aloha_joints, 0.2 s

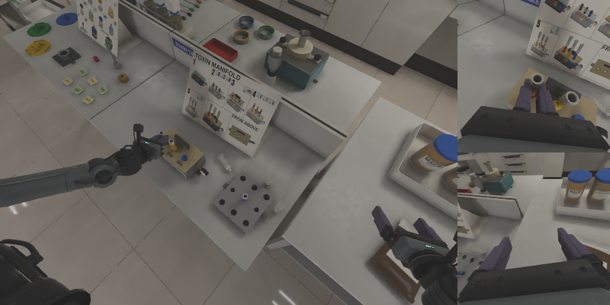R joints 94 81 -122 128 -9 -35 -86, 512 -307 279, 80 17 -58, 21 -98 0, 94. L joints -25 70 -19 110 13 -32 -109, 460 470 126, 80 16 -58, 19 -98 -1, 15. Torso joints 764. Base. Head 29 63. Camera 215 31 837, 40 22 -89, 49 -87 0
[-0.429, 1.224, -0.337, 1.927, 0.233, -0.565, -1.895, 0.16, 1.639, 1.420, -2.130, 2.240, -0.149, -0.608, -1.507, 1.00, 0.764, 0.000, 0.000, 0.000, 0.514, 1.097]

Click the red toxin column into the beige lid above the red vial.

[-0.429, 1.220, -0.338, 1.923, 0.236, -0.558, -1.894, 0.00, 1.638, 1.419, -2.130, 2.240, -0.148, -0.608, -1.508, 1.00, 0.764, 0.000, 0.000, 0.000, 0.516, 1.097]
